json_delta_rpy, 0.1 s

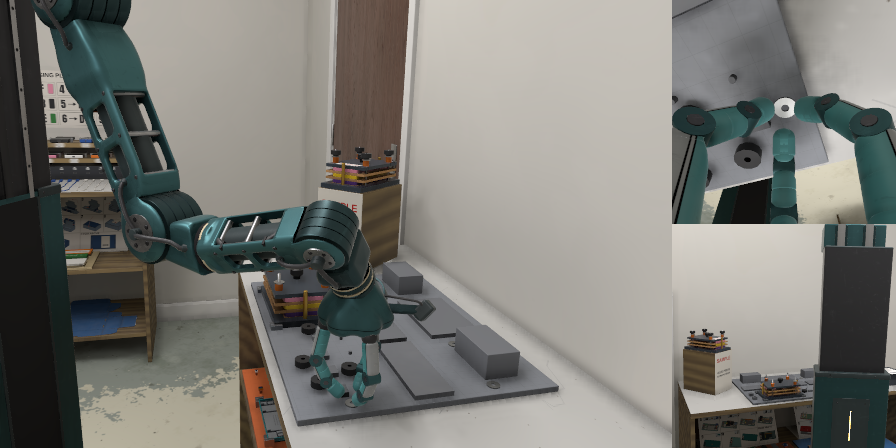R 490 -67 34, 0 0 -100, -42 -91 0, 19, tips 0 -17 152, 16 9 152, -16 9 152. Base. Camera 567 -718 425, -16 96 -24, 98 17 3

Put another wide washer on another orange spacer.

{"arm": {"position": {"x": 0.2, "y": 0.3, "z": -2.7}}}
